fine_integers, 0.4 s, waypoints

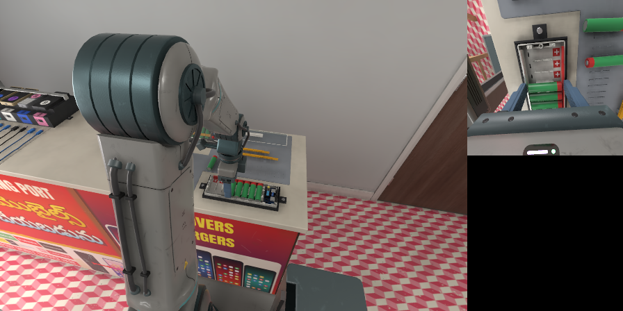R 52 -384 32, 0 0 -100, 0 -100 0, 69. Base. Head -77 42. Camera -58 69 583, 16 -72 -68, -98 -22 0
5175,-38412,3204,-31411,-44,41,6887,0,0,0,-13508,7417

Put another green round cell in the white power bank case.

6184,-41515,5895,-31401,-44,15,6887,3,0,-1,-13498,7416
